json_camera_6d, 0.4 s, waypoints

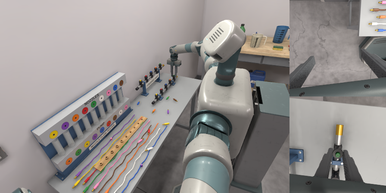R 287 -206 1659, 9 82 57, 82 27 -51, 28. L -235 441 481, 9 82 57, 40 -55 73, 128. Base. Camera 876, -9 -82 -57
{"right": {"position": [0.287, -0.206, 1.659], "rotation": [0.571, -0.510, 0.643, 0.816, 0.268, -0.512], "gripper": 0.028}, "left": {"position": [-0.235, 0.441, 0.481], "rotation": [-0.911, -0.166, 0.376, 0.402, -0.554, 0.729], "gripper": 0.128}, "base": [0.000, 0.000, 0.000]}

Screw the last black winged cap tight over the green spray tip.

{"right": {"position": [0.287, -0.205, 1.660], "rotation": [0.996, -0.089, -0.022, 0.032, 0.568, -0.822], "gripper": 0.018}, "left": {"position": [-0.235, 0.441, 0.482], "rotation": [-0.911, -0.166, 0.376, 0.402, -0.554, 0.729], "gripper": 0.128}, "base": [0.000, 0.000, 0.000]}
